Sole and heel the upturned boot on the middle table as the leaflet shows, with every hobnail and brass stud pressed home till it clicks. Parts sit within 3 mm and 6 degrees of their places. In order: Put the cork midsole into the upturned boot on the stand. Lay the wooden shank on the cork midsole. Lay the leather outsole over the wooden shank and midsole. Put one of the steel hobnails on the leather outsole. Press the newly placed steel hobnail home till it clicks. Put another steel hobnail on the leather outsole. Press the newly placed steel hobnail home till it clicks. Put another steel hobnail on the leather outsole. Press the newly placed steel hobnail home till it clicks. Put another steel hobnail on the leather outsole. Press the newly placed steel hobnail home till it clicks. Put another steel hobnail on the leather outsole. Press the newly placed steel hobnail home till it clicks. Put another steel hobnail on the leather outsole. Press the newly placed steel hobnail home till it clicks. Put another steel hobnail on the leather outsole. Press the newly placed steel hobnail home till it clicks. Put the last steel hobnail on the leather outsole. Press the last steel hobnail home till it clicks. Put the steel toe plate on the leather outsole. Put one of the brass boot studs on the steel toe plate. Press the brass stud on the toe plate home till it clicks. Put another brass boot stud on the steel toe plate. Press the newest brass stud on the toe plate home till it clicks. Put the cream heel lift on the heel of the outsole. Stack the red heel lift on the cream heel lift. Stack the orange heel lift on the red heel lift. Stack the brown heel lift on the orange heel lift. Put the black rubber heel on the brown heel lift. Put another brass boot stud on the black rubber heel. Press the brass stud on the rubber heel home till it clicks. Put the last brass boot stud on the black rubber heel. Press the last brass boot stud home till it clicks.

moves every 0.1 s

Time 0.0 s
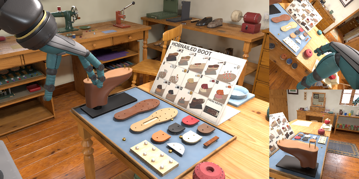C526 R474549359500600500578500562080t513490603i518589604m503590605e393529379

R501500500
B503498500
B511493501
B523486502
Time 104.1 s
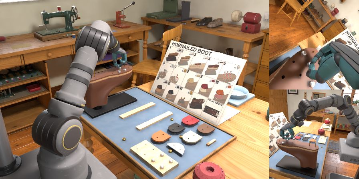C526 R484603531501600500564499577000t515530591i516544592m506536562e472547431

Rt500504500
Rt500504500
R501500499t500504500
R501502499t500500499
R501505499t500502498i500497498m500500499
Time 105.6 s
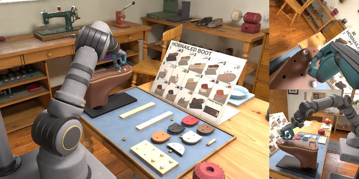C526 R484605531501600501564498577000t515533589i516542590m506537555e472548431

R501489496500498500500t501503500m500501499e504497494
R506484482500493500500t500499500i500501500m500500501e507486478
R511482465500487500500t500493502i499509501m500500503
R517485446500481500500t499488500i498515500m500498505
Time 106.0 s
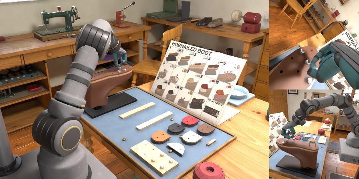C526 R485601528501600501560499580000t515532590i516544591m506537556e473545426

R519492435499477500500m499500506
R521499429499476500500t500493500i499508500m499500505
R522506427499477500500t500497500
R522514427499479500500
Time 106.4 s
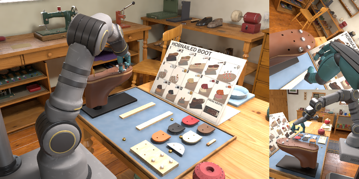C526 R491600508501600501539499592012t514522591i514557591m505536562e472535406

R522521428499480500500
R521526430499482501500
R521528432499483501500
R521527432499484501500
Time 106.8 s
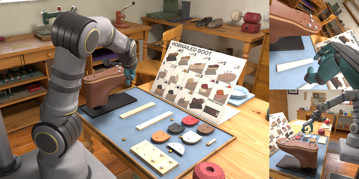C526 R497607487500600500520500598013t514521590i514558591m505536562e470532391

R520526432500485500500
R520525431500486500500
R520526431500488500500
R520526431500489500500
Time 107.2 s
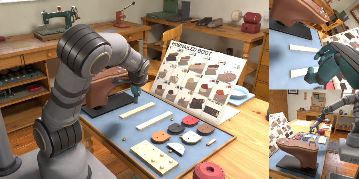C526 R504615466500600500506500600013t514521590i514558591m505536562e478537373

R520527431500490500500
R520527431500491500500
R520528431499493500500
R520528431499494500500
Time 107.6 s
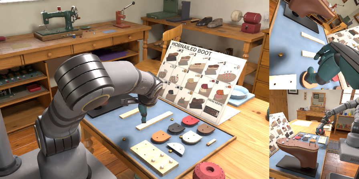C526 R510623445501600501496499600013t514521590i514558591m505536562e480547355

R520529431
R519530435499497500500
R517532441499498500500
R513533456499498500500
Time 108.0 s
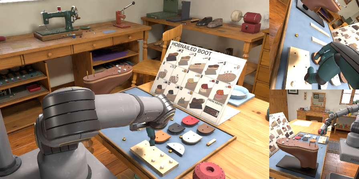C526 R515632425501600501492499600013t514521590i514558591m505536562e475556343

R509532472
R504524486
hold
hold
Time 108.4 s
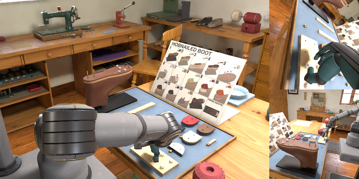C526 R517641418501600500491500600013t514521590i514558591m505536562e476560340

hold
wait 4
R501500502
hold
hold
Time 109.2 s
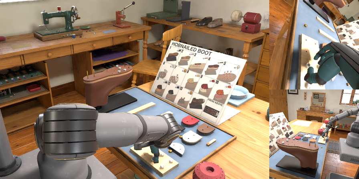C526 R517641418501600500491500600013t514521590i514558591m505536562e476560340

hold
hold
R500506500
R500512500
R500517500
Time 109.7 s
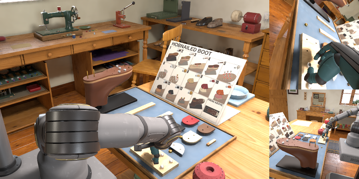C526 R517643418501600500491500600013t514521590i514558591m505536562e477560340

R500517500
hold
hold
hold
R500502500t500503500i500498501
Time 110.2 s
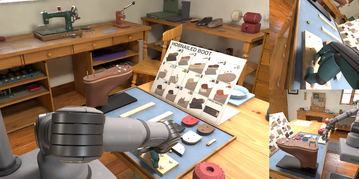C526 R517646418501600500491500600013t514521590i514557591m505536562e479561340

Rt500505500i500496501
hold
Rt501503500i501496501
Ri501496501
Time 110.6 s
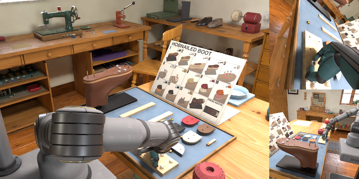C526 R517646419501600500491500600007t514526590i515554591m505536562e479561340

Rt500501500i500496501
Rt500502500i500496501
Ri500496501
Rt500499501i500496501
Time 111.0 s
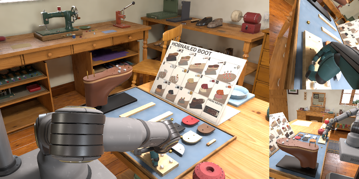C526 R517646418501600500491500600003t514527590i515550591m505536562e479561340

Rt500498500i500498501
Rt500501499i500499499
Rt501504498i501498498m500500498
Rm501500497
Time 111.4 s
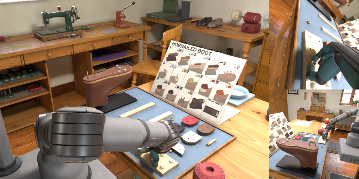C526 R517646418501600500491500600003t514527589i516549590m505536561e479561340

Ri500498500
Rm500500497
Rm500500497
Ri500498500
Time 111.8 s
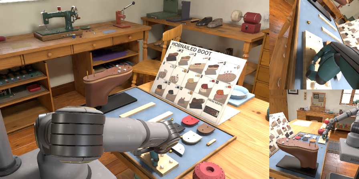C526 R517646418501600500491500600002t515527589i515548590m505536557e479561340

hold
Ri500497500m500500498
hold
R501497500
R500492501
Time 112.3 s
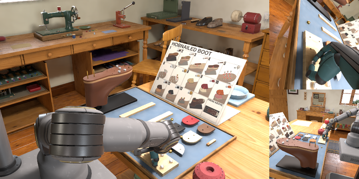C526 R517646418501600500491500600002t515527590i515548591m505536555e479561340

R500482502t500504499m500501499
R498471506
R493466520
R487465537500499500500
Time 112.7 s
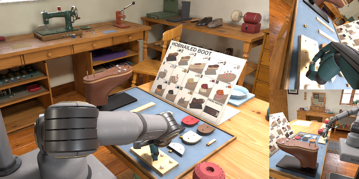C526 R517639420501600500491500600002t514528590i515548592m505537554e476558341

R482467552i501496498
R478468562
R476469567500498501500
R475469569
